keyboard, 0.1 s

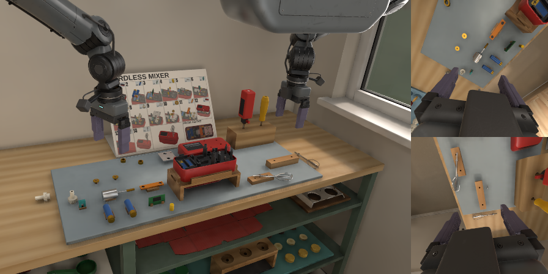R 321 442 1088, 0 100 0, -46 0 89, 94. L -224 442 835, 0 100 0, 80 0 -60, 94. Base. Camera 642, 3 44 90, 100 -7 0

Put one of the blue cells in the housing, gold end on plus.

L> d3 f4 s3 e1 x12
